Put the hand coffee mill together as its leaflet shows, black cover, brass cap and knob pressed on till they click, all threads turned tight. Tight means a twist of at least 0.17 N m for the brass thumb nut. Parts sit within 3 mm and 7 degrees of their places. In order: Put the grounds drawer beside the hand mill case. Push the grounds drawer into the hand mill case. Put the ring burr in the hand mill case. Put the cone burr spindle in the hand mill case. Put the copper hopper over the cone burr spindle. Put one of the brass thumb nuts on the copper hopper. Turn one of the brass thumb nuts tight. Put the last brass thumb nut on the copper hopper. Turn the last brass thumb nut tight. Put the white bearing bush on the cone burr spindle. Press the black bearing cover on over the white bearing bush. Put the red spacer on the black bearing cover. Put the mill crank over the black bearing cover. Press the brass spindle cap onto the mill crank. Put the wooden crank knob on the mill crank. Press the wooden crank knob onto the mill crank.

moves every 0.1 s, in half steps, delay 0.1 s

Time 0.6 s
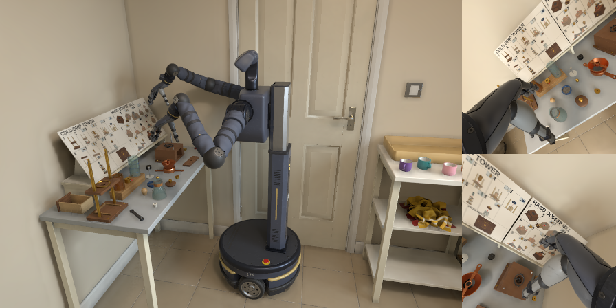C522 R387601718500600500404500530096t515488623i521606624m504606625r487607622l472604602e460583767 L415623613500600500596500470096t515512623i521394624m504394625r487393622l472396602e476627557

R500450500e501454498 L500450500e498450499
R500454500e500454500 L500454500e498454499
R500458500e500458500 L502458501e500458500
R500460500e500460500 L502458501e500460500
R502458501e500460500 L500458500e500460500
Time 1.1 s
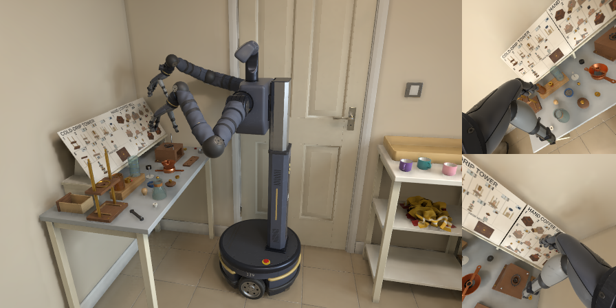C522 R387588718500600500404500530096t515488623i521606624m504606625r487607622l472604602e460571767 L416610613500600500596500470096t515512623i521394624m504394625r487393622l472396602e475614556

R502458501e500460500 L500460500e500460500
R500462500e500462500 L500462500e500462500
R500462500e500462500 L500462500e500462500
R500462500e500462500 L500462500e500462500
R500462500e500462500 L500462500e500462500
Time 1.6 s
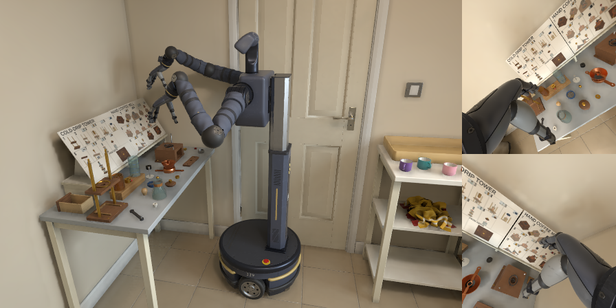C522 R387577718500600500404500530096t515488623i521606624m504606625r487607622l472604602e460561767 L415599613500600500596500470096t515512623i521394624m504394625r487393622l472396602e475603556

R500464500e500462500 L502464501e500464500
R500464500e500464500 L502464501e500464500
R502464501e500464500 L500464500e500464500
R502466501e499466502 L500464500e500466500
R500470500e499468502 L500470500e504470502
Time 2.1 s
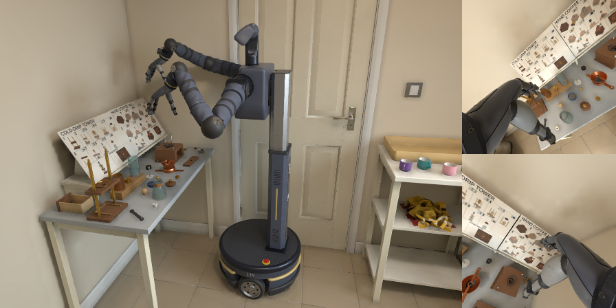C522 R387567718500600500404500530096t515488623i521606624m504606625r487607622l472604602e460550767 L415589613500600500596500470096t515512623i521394624m504394625r487393622l472396602e475593556

R500480500e500474504 L500480500e505480503
hold
hold
hold
hold
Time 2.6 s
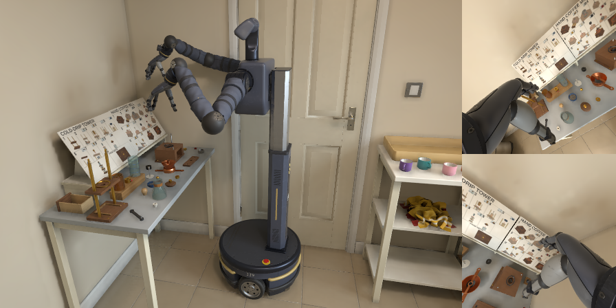C522 R387564718500600500404500530096t515488623i521606624m504606625r487607622l472604602e460545768 L416586613500600500596500470096t515512623i521394624m504394625r487393622l472396602e476589557

hold
L502498501
B500500503
B500500509
B500500516
B500500522
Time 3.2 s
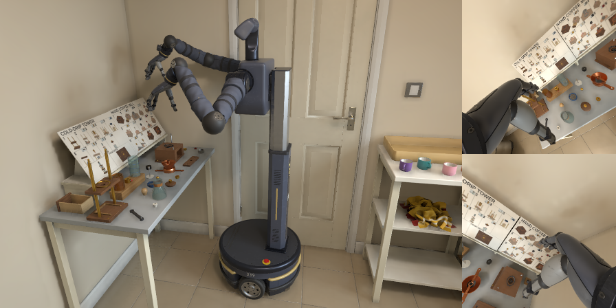C522 R387564716500600500404500529096t515488623i521606624m504606625r487607622l472604602e459545767 L416586612500600500596500471096t515512623i521394624m504394625r487393622l472396602e477589556

B500500527
R501498498 B500500533
R501498498 L501500498 B500500538
B500500543
B500500548
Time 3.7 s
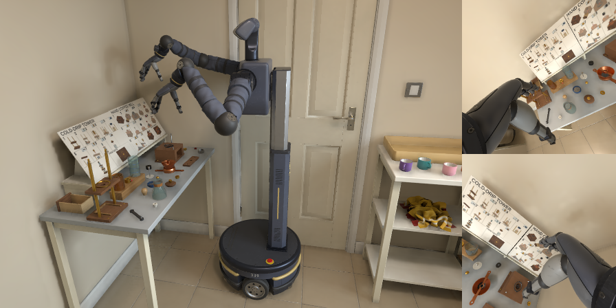C522 R383564700500600500402500518096t515488623i521606624m504606625r487607622l472604602e450545758 L424586599500600500598500482096t515512623i521394624m504394625r487393622l472396602e491589550

R501500498 B500500554
L503498499 B500500558
R501500498 B500500562
B500500566
B500500570
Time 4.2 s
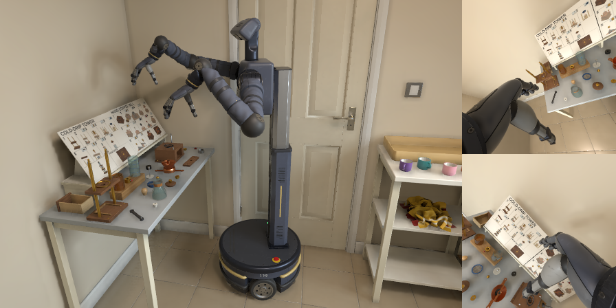C522 R382564667500600500400500497096t515488623i521606624m504606625r487607622l472604602e436545738 L444586577500600500600500503096t515512623i521394624m504394625r487393622l472396602e519589544

B500500573
R503498499 B500500576
L503500499 B500500579
B500500581
B500500582
